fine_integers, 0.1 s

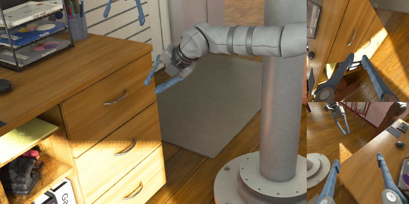R 511 -261 338, 30 75 -59, 92 -8 37, 124. L 505 58 200, 44 -56 -70, -65 34 -68, 26. Camera 760 1146 750, -19 -86 -48, -96 28 -11
51096,-26122,33823,-17117,-18902,-12146,12400,50455,5808,20039,-12924,24571,-11419,2583

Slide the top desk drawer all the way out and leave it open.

51093,-26128,33824,-17110,-18895,-12157,12400,52660,818,18440,-10400,24685,-10500,2583
